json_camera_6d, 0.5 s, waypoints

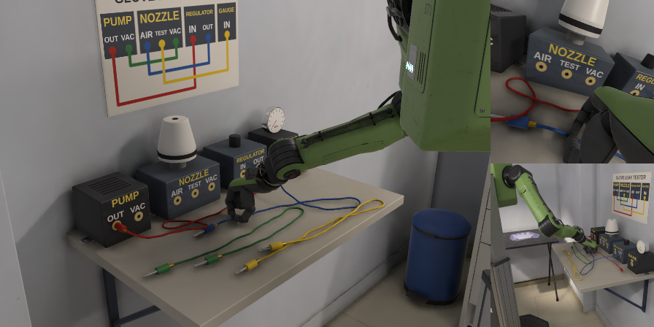R -24 134 1198, -23 93 28, -51 -36 78, 0, tips 17 38 107, 19 51 108, 7 45 63, -10 43 56. Base. Camera 570, -1 -93 -37
{"arm": {"position": [-0.024, 0.134, 1.198], "rotation": [-0.829, -0.038, -0.559, -0.510, -0.361, 0.781], "gripper": 0.000, "thumb": [0.017, 0.038, 0.107], "index": [0.019, 0.051, 0.108], "middle": [0.007, 0.045, 0.063], "ring": [-0.010, 0.043, 0.056]}, "base": [0.000, 0.000, 0.000]}

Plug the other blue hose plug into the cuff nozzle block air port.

{"arm": {"position": [0.020, 0.127, 1.222], "rotation": [-0.795, -0.245, -0.554, -0.489, -0.282, 0.826], "gripper": 0.000, "thumb": [0.018, 0.046, 0.102], "index": [0.021, 0.044, 0.103], "middle": [0.007, 0.044, 0.063], "ring": [-0.010, 0.042, 0.057]}, "base": [0.000, 0.000, 0.000]}
